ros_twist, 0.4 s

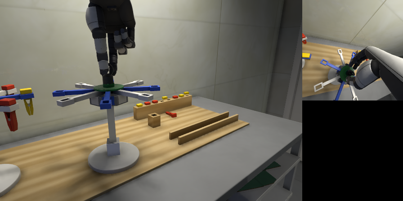R 566 357 274, -22 4 -98, 94 -26 -22, 40, tips 21 36 176, 34 97 178, 9 97 178, -14 56 91, -30 56 83. Base. Camera 64 407 329, 91 -31 -29, -33 -94 -2

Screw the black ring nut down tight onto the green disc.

twist: {linear: {x: -0.001, y: 0.004, z: 0.010}, angular: {x: 0.01, y: 0.01, z: 1.48}}
gripper: {position: 0.040}
thumb: {thumb_x: 0.000, thumb_y: 0.000, thumb_z: 0.000}
index: {index_x: 0.000, index_y: 0.000, index_z: 0.000}
middle: {middle_x: 0.000, middle_y: 0.000, middle_z: 0.000}
ring: {ring_x: 0.000, ring_y: 0.003, ring_z: 0.006}
little: {little_x: 0.000, little_y: 0.000, little_z: 0.000}
cmd_vel: {linear: {x: 0.000, y: 0.000}, angular: {z: 0.000}}
